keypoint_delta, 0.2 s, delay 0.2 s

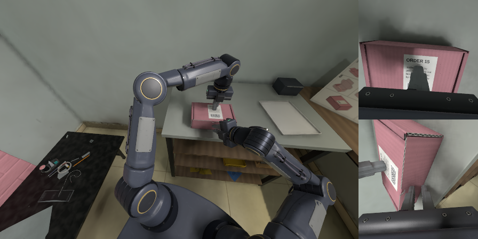R 177 467 359, -33 62 71, 26 79 -56, 14. L 185 427 466, 0 100 4, 100 0 -9, 0. Base. Camera 509, 0 75 67, 100 0 0

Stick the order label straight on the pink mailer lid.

R500500502500496502502503497 L496505449499501497499501497 B500500500
